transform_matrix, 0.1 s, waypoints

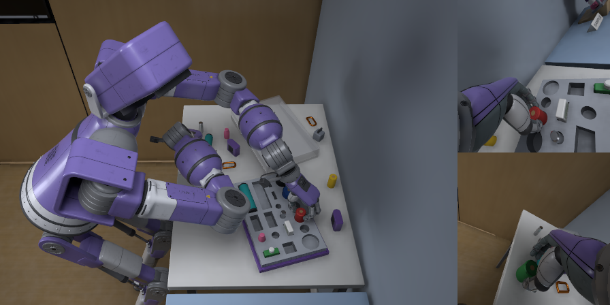R 225 195 53, 0 0 -100, 28 96 0, 50, tips 14 15 124, 24 79 125, 7 79 126, -10 40 66. L 574 -57 65, 0 0 -100, -87 50 0, 24, tips 15 -26 124, 23 -65 125, 6 -65 125, -10 -43 56. Base. Camera 350 -761 1141, 1 66 -75, 100 -1 0
right matrix: -0.959 0.282 0.004 0.225 0.282 0.959 0.002 0.195 -0.004 0.003 -1.000 0.053; gripper: 0.050; thumb: 0.014 0.015 0.124; index: 0.024 0.079 0.125; middle: 0.007 0.079 0.126; ring: -0.010 0.040 0.066
left matrix: -0.500 -0.866 0.002 0.574 -0.866 0.500 0.003 -0.057 -0.004 0.000 -1.000 0.065; gripper: 0.024; thumb: 0.015 -0.026 0.124; index: 0.023 -0.065 0.125; middle: 0.006 -0.065 0.125; ring: -0.010 -0.043 0.056
base: 0.000 0.000 0.000

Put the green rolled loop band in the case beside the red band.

right matrix: -0.957 0.289 0.003 0.225 0.289 0.957 0.004 0.195 -0.002 0.004 -1.000 0.047; gripper: 0.038; thumb: 0.015 0.022 0.124; index: 0.024 0.074 0.125; middle: 0.007 0.073 0.126
left matrix: -0.500 -0.866 0.001 0.574 -0.866 0.500 0.003 -0.057 -0.004 0.000 -1.000 0.059; gripper: 0.009; thumb: 0.016 -0.038 0.121; index: 0.023 -0.060 0.124; middle: 0.006 -0.060 0.123
base: 0.000 0.001 0.000
